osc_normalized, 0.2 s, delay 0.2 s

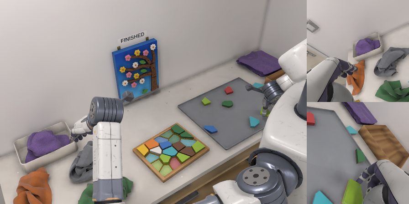R 268 -511 70, 0 0 -100, 15 -99 0, 31, tips 15 15 124, 15 77 125, 7 44 63, -10 41 57, -22 41 52. L 564 284 358, 0 0 -100, -100 0 0, 96, tips 15 12 123, 21 -106 124, 4 -106 125, -12 -107 122, -28 -104 102. Base. Camera 13 650 1028, 49 -59 -63, -79 -61 -5

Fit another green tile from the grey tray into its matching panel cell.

[0.070, 0.190, -0.003, 0.001, 0.001, 0.230, 0.66, 0.000, 0.000, 0.000, 0.000, 0.000, 0.000, 0.000, 0.000, 0.000, -0.006, 0.007, -0.005, 0.000, 0.000, 0.000, 0.000, 0.000, 0.000, 0.000, 0.000, 0.000, -1.00, 0.000, 0.000, 0.000, 0.000, 0.000, 0.000, 0.000, 0.000, 0.000, 0.000, 0.000, 0.000, 0.000, 0.000, 0.000, 0.000, 0.000, 0.000]
